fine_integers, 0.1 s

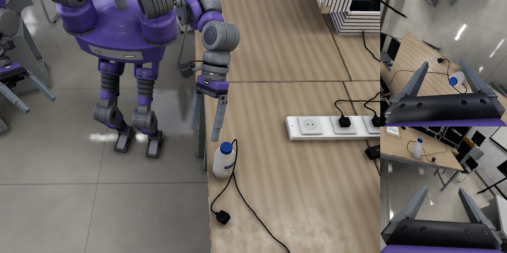R 473 -22 262, 41 83 -38, 88 -24 41, 80. L 486 462 279, 61 -3 -80, -57 -71 -41, 80. Camera 937 524 944, -56 -12 -82, -21 98 -1
47343,-2241,26178,-16610,-16672,-14917,8000,48551,46247,27907,-25759,10703,-8869,8000

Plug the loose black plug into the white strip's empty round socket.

47343,-2241,26176,-16605,-16670,-14917,8000,50398,46997,26256,-24916,12584,-7471,8000
